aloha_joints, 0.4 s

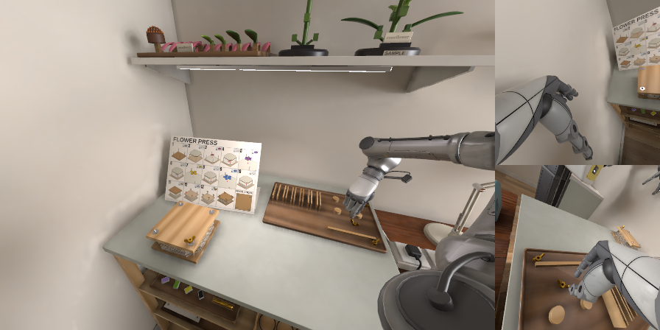R joints 58 105 -82 87 145 -80 -116, 383 -626 60, 0 0 -100, -12 99 0, 7, tips 16 34 134, 17 67 135, 7 47 81, -11 43 71. L joints 102 94 -66 113 -85 83 -135, 504 300 380, 0 0 -100, -100 0 0, 104, tips 9 10 133, 25 -112 135, 6 -113 135, -11 -113 131. Torso joints 685. Base. Head -27 30. Camera 134 -42 558, 77 -39 -51, -45 -89 0
[1.778, 1.645, -1.157, 1.969, -1.480, 1.442, -2.363, 1.00, 0.009, 0.010, 0.133, 0.025, -0.112, 0.135, 0.006, -0.113, 0.135, -0.011, -0.113, 0.131, 1.008, 1.825, -1.440, 1.517, 2.528, -1.394, -2.024, 0.07, 0.016, 0.034, 0.134, 0.017, 0.067, 0.135, 0.007, 0.047, 0.081, -0.011, 0.043, 0.071, 0.685, 0.000, 0.000, 0.000, -0.467, 0.528]

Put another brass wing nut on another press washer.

[1.778, 1.644, -1.157, 1.969, -1.480, 1.443, -2.363, 1.00, 0.009, 0.010, 0.133, 0.025, -0.112, 0.135, 0.006, -0.113, 0.135, -0.011, -0.113, 0.131, 0.990, 1.802, -1.445, 1.500, 2.528, -1.376, -2.040, 0.07, 0.015, 0.034, 0.134, 0.017, 0.068, 0.135, 0.007, 0.047, 0.081, -0.011, 0.043, 0.072, 0.685, 0.000, 0.000, 0.000, -0.467, 0.528]
